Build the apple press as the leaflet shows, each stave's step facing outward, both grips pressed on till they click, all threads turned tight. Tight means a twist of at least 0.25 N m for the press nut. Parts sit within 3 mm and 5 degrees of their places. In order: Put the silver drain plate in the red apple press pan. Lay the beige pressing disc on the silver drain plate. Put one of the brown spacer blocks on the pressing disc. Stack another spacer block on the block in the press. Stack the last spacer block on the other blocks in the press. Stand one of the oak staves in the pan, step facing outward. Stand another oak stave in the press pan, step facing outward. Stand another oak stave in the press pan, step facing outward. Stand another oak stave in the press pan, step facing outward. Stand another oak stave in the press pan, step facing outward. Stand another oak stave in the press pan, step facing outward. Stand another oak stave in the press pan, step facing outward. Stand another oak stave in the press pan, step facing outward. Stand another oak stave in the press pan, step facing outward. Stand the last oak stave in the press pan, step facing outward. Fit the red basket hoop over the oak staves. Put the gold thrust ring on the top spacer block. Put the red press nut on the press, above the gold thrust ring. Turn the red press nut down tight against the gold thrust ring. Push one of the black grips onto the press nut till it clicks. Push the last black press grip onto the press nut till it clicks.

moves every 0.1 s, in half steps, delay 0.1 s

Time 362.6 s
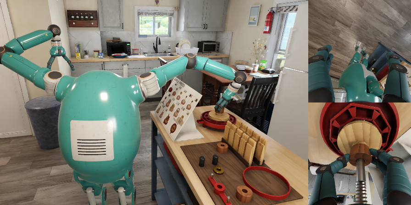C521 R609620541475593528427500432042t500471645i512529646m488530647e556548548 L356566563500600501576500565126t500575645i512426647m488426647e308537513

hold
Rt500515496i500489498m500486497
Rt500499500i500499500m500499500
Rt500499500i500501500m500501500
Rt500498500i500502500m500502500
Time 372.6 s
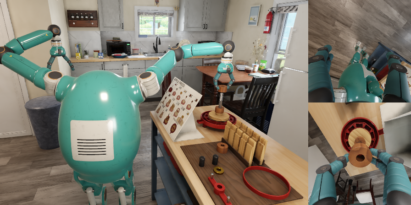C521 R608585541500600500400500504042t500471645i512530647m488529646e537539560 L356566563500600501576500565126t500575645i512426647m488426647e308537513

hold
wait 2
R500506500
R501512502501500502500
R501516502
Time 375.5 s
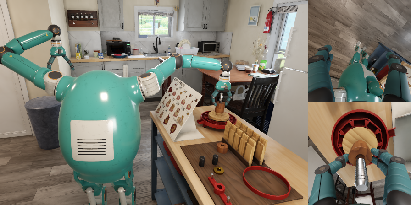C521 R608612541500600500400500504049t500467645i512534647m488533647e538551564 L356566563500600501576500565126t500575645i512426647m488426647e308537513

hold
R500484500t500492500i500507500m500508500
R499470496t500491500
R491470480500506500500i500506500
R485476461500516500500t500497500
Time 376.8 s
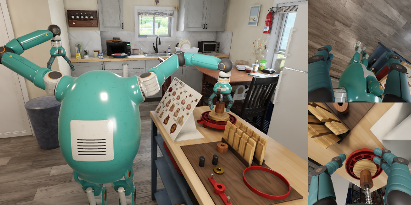C521 R595605504500600500413500550067t500458645i512541647m488541647e543546559 L356566563500600501576500565126t500575645i512426647m488426647e308537513

R479530402500540500500
R489544407498540501500
R497556413498538501500
R504562419500536500500
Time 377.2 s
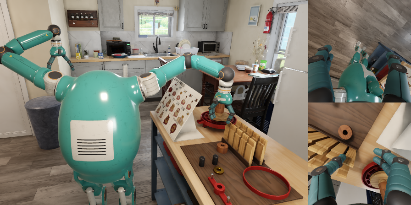C521 R591613483500600500432500574067t500458645i512541647m488541647e554547549 L356566563500600501576500565126t500575645i512426647m488426647e308537513

R505562431500532500500
R506558446498526501500
R505548463498518501500
R503536478499510498500
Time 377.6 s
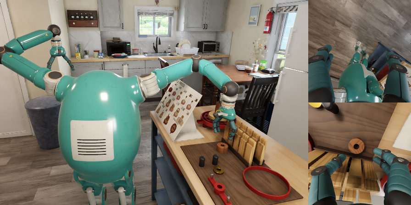C521 R592626469499600500450499587067t500458645i512541647m488541647e564549536 L356566563500600501576499565126t500575645i512426647m488426647e308537513

R501520491499504498500
R499506498
hold
hold
hold
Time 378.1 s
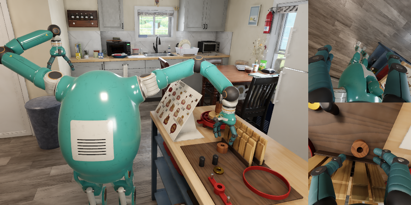C521 R592630467500600500453500588067t500458645i512541647m488541647e566550533 L356566563500600501576500565126t500575645i512426647m488426647e308537513

R497512499
R497528499
R497542499
R500546500t500504500i500496500m500496500
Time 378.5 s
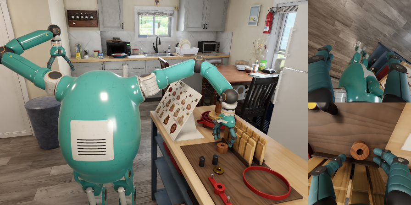C521 R592634467500600500453500588067t500458645i512541647m488541647e567550532 L356566563500600501576500565126t500575645i512426647m488426647e308537513

R500538500t500505500i500495500m500495500
R500524500t500505500i500495500m500495500
R500512500t500505500i500495500m500495500
Rt500505500i500495500m500495500
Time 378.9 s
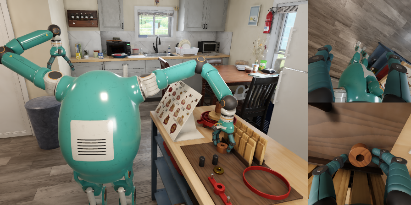C521 R592641467500600500453500588058t500462645i512537647m488537647e568551530 L356566563500600501576500565126t500575645i512426647m488426647e308537513

Rt500505500i500495500m500495500
Rt500505500i500495500m500495500
Rt500505500i500495500m500495500
Rt500499500i500499500m500495500
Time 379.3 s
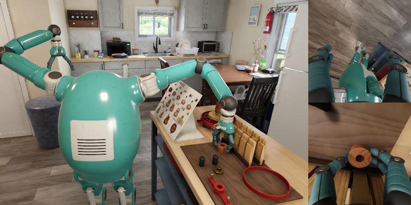C521 R592641467500600500453500588047t500468645i512532647m488532647e568551529 L356566563500600501576500565126t500575645i512426647m488426647e308537513

Rt500511497i500492498m500492498
Rt500522493i500483496m500484496
R500498500t500532488i500477493m500478493
R501484502t500530489m500477493
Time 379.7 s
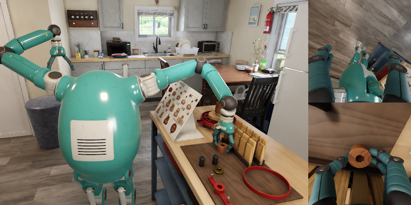C521 R592641467500600500453500588043t500470645i512529646m488530647e568551530 L356566563500600501576500565126t500575645i512426647m488426647e308537513

R499468504t500530489i500477493m500475493
R499460515m500475492
R496456527
R492444542
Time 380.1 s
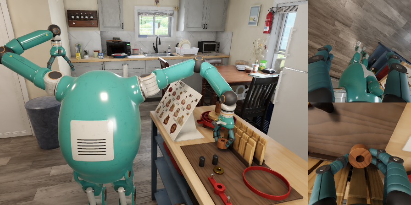C521 R592634469500600500453500588042t500470645i512529646m488530647e567550533 L356566563500600501576500565126t500575645i512426647m488426647e308537513

R491434557
R488428569
R487426571e445496566
R488424573
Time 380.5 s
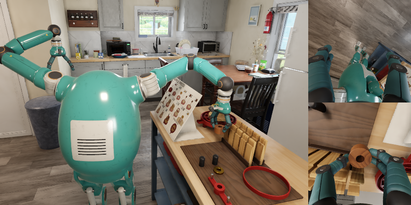C521 R589619482501600500453501588042t500470645i512529646m488530647e558548545 L356566563500600501576500565126t500575645i512426647m488426647e308537513

R489424573501500502500
R493426576
R495430577
R505434580
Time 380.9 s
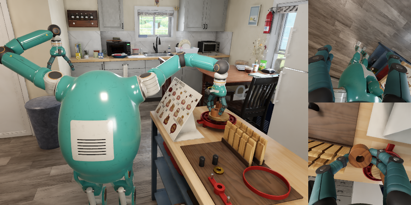C521 R587603498501600500453501588042t500470645i512529646m488530647e545547557 L356566563500600501576500565126t500575645i512426647m488426647e308537513

R518440582
R533448584
R544458585e480478504
R550466585e486468496
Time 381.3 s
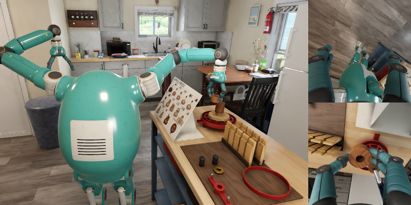C521 R592590516500600499453501588042t500470645i512529646m488530647e536545563 L356566563500600501576500565126t500575645i512426647m488426647e308537513

R554470584e499478492
R554476577e511488488
R550486570e512480484
R536498554e508478485
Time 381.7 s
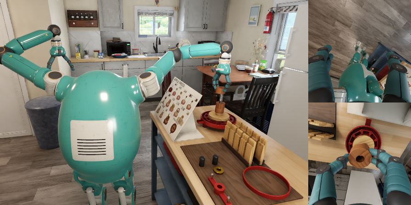C521 R604584534500600499453500588042t500470645i512529646m488530647e535540561 L356566563500600501576500565126t500575645i512426647m488426647e308537513

R522506535
R512506517
hold
hold
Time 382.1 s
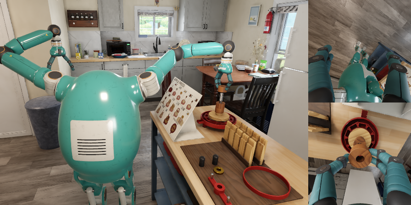C521 R608585541500600500453500588042t500470645i512529646m488530647e537538559 L356566563500600500576500565126t500575645i512426647m488426647e308537513

R499500498
hold
hold
R499508498
R497514499
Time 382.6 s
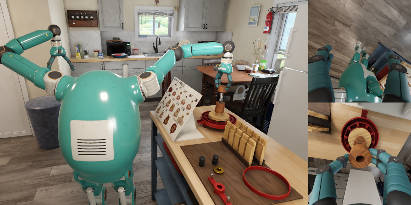C521 R608585541500600500453500588042t500470645i512529646m488530647e537538560 L356566563500600501576500565126t500575645i512426647m488426647e308537513

R497518499
R500522500
R500534500
R500546500
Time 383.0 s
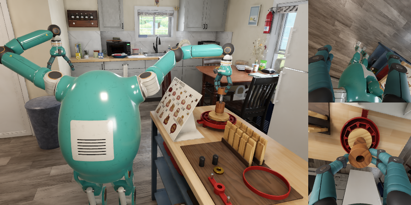C521 R608589541500600500453500588042t500471645i512529646m488530647e537540560 L356566563500600501576500565126t500575645i512426647m488426647e308537513

R502556499
R502558499
R500542500
R500524500
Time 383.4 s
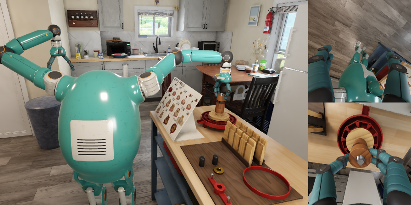C521 R608600541500600500453500588042t500471645i512529646m488530647e537545562 L356566563500600501576500565126t500575645i512426647m488426647e308537513

R500510500
hold
hold
Rt500522493i500482496m500481495
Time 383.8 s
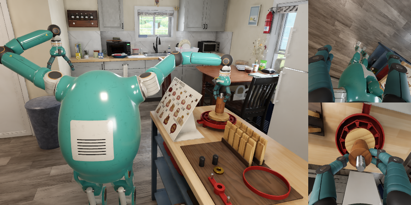C521 R608603541500600500453500588044t500470645i512530647m488531647e537547563 L356566563500600501576500565126t500575645i512426647m488426647e308537513

Rt500508498i500494499m500493499
Rt500499500i500501500m500501500
Rt500498500i500502500m500502500
Rt500498500i500503500m500503500
hold
Rt500499500m500501500
hold
hold
Rt500499500
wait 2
R500484500t500492501i500508500m500507500
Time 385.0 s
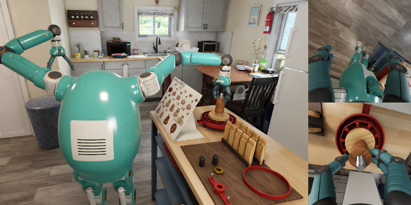C521 R608603541500600500453500588050t500466645i512533647m488534647e537547563 L356566563500600501576500565126t500575645i512426647m488426647e308537513

R499468496500498500500
R496462480500488500500t500493500m500506500
R491466465500476500500t500505500i500494500m500495500
R490474461500474500500t500512500i500488500m500488500
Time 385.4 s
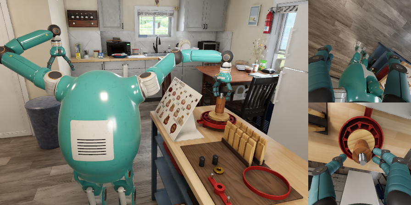C521 R607597538500600500447500585064t500459646i512540647m488540647e537544562 L356566563500600501576500565126t500575645i512426647m488426647e308537513

R490484463500476500500t500512500i500488500m500488500
R493490464498476501500t500512500i500488500m500488500
R494494460498472501500t500504499i500497499m500497499
R500500441500458500500t500513496i500490497m500490497
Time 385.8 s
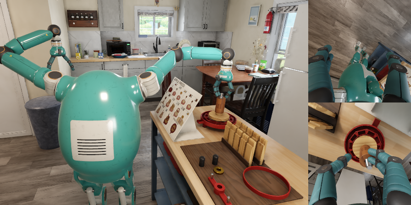C521 R605594530500600500432501573036t500473646i512526647m488526647e537540560 L356566563500600500576500565126t500575645i512426647m488426647e308537513

R508506420500444500500t500505500i500495500m500495500
R519516408500436500500i500497501
R529526407500434500500t500499501i500501501m500500501
R534532409500434500500t500512496i500491497m500491497
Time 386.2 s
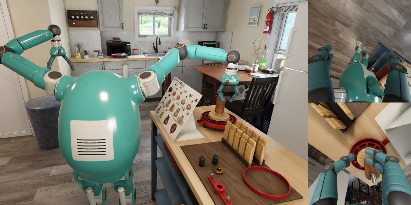C521 R608596512500600500408500538025t500479645i512521646m488521646e543535553 L356566563500600501576500565126t500575645i512426647m488426647e308537513

R535536411498434501500t500500501i500499500m500499500
R533536418499438498500t500497501
R528536430499448498500
R520534450499462498500
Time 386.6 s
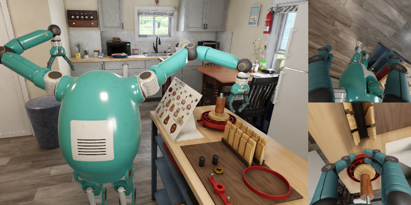C521 R615604494500600500400500492022t500480645i512519646m488519646e556534539 L356566563500600501576500565126t500575645i512426647m488426647e308537513

R512528471500476500500
R505516488
hold
hold
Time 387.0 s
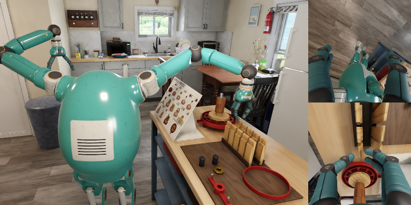C521 R618609488500600500403500477024t500479645i512520646m488520646e561535533 L356566563500600501576500565126t500575645i512426647m488426647e308537513

hold
hold
R499518498
R501534497t500504500i500496500m500496500
R501536497
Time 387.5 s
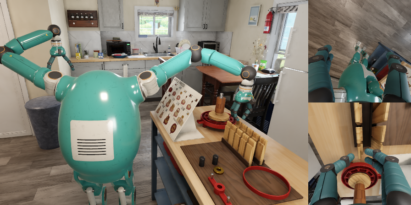C521 R617611488500600500403500478024t500479645i512520646m488520646e561535533 L356566563500600501576500565126t500575645i512426647m488426647e308537513

R500528500499500498500t500505500i500496500m500495500
R500516500t500505500i500496500m500495500
Rt500504500i500496500m500495500
Rt500504500i500496500m500495500
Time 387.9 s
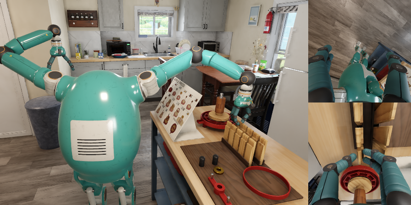C521 R618616487501600500403501478013t500485645i512515646m488514647e562536532 L356566563500600501576500565126t500575645i512426647m488426647e308537513

Rt500504500i500495500m500495500
Rt500505500m500495500
Rt500501500i500499500m500499500
Rt500511495i500492497m500491496
Rt500521488i500484492m500483491
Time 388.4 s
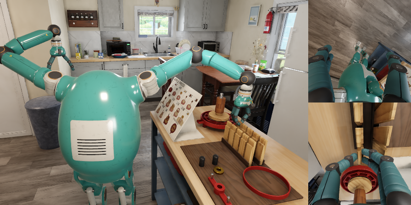C521 R618616487501600500403501478007t500487646i512512647m488511647e562536532 L356566563500600501576500565126t500575645i512426647m488426647e308537513

R500498500t500528483i500478489m500477488
R500484500
R501468502
R501456504500502500500
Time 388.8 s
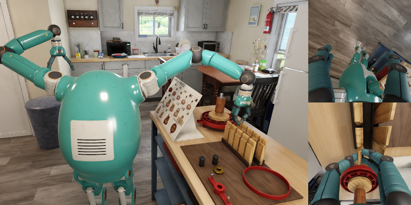C521 R618615487501600500403501478004t500489645i512510646m488510646e562536532 L356566563500600501576500565126t500575645i512426647m488426647e308537513

R501452510500506500500
R505456528500518500500
R507464548500532500500
R512468570501548502500
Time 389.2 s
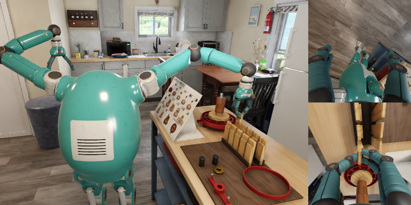C521 R618605491501600500401501484004t500489644i512511646m488510646e559534535 L356566563500600501576500565126t500575645i512426647m488426647e308537513

R516468589501560502500
R517470600500566500500
R517470600500566500500
R517470600500568500500
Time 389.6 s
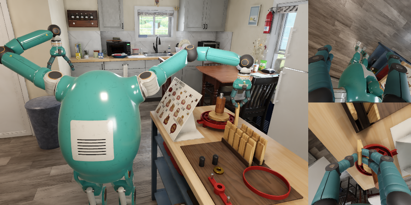C521 R621598509500600500403500525004t500489644i512511646m488510646e555536542 L356566563500600501576500565126t500575645i512426647m488426647e308537513

R514470598500568500500
R510474598500568500500
R505478595502568499500
R490484593502568499500
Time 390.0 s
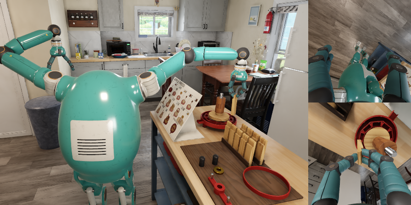C521 R624592530500600499428501569004t500490644i512511646m488510646e552540548 L356566563500600501576500565126t500575645i512426647m488426647e308537513

R473492588502568499500
R456502587502568499500
R445510578500566500500
R446518568500556500500
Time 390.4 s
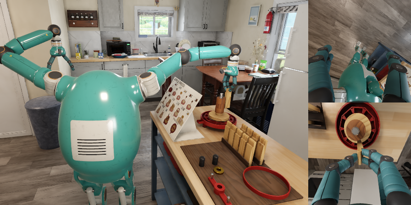C521 R619590550500600500471500596004t500490644i512511646m488510646e545543555 L356566563500600501576500565126t500575645i512426647m488426647e308537513

R458524551501544502500
R476530529503526501500
R489532512500512500500
R497520503500504500500
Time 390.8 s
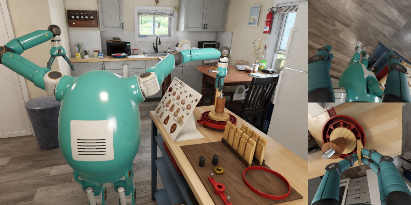C521 R610595561500600500503500600004t500490644i512511646m488510646e536547564 L356566563500600501576500565126t500575645i512426647m488426647e308537513

hold
R500500500
R500500500
hold
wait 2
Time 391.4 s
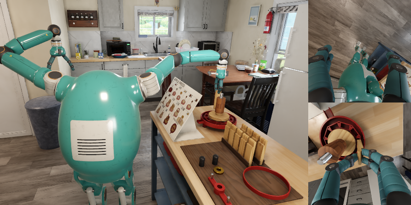C521 R609598562500600500505500600004t500490644i512511646m488510646e535548564 L356566563500600501576500565126t500575645i512426647m488426647e308537513

R500510494502498499500
R498520488504494501500
R499528490
R501530496
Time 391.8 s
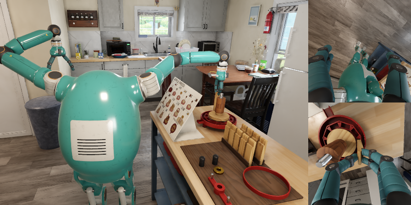C521 R609601560500600502503498600004t500490644i512511646m488510646e535549565 L356566563500600501576500565126t500575645i512426647m488426647e308537513

R499528498
R499522498t500525486i500478489m500477488
R499520496
R501520496
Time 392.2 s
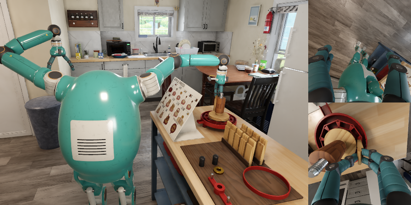C521 R609607560500600502502498600004t500489645i512510646m488510646e535551565 L356566563500600501576500565126t500575645i512426647m488426647e308537513

R501512497
hold
R500504500
hold
Rt500520490i500483492m500482492
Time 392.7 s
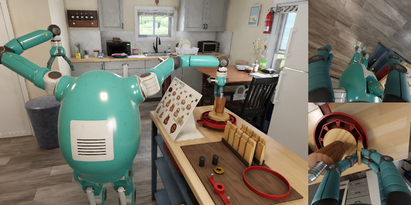C521 R609609559500600502503498600004t500489645i512510646m488510646e535553566 L356566563500600501576500565126t500575645i512426647m488426647e308537513

Rt500507497i500494498m500494498
Rt500499500i500501500m500501500
Rt500498500i500502500m500502500
Rt500498500i500503500m500503500
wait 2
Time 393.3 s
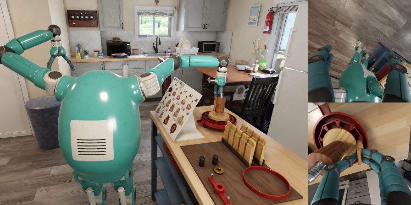C521 R609609560500600502502498600010t500487645i512513646m488513647e535553566 L356566563500600500576500565126t500575645i512426647m488426647e308537513

Rt500499500
hold
R500500500t500498500
hold
Rt500498500
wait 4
R502484499t500497500i500501500m500501500
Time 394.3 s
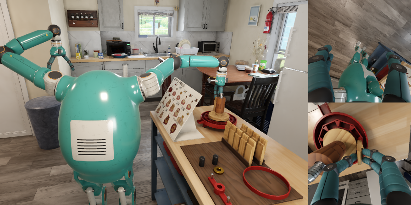C521 R609609560500600502502498600011t500486644i512514646m488513647e535553566 L356566563500600501576500565126t500575645i512426647m488426647e308537513

R502466499t500496500
R506456494500504500500t500498501m500503500
R515456487500508500500t500496501i500505500m500506500
R528462476500516500500
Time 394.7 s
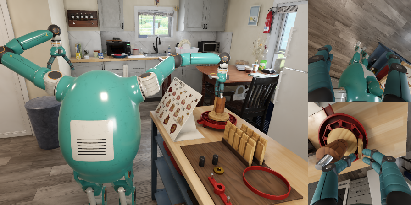C521 R610601559500600502505498600016t500482645i512515646m488515647e536550564 L356566563500600501576500565126t500575645i512426647m488426647e308537513

R536470468500522500500
R531482471500520500500
R524490476500516500500t500499500
R521490455500528500500
